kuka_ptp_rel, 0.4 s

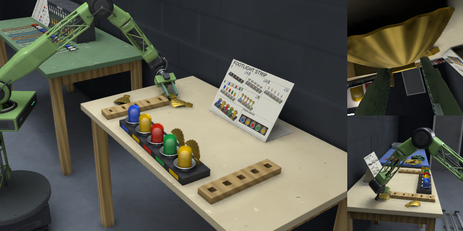R joints -19 51 94 -77 62 -39, 973 91 32, 37 -78 -50, 91 42 2, 42. Torso joints 547. Base. Camera 989 -2031 959, 0 90 -44, 100 1 0

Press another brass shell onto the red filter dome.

GRIP(0.5)
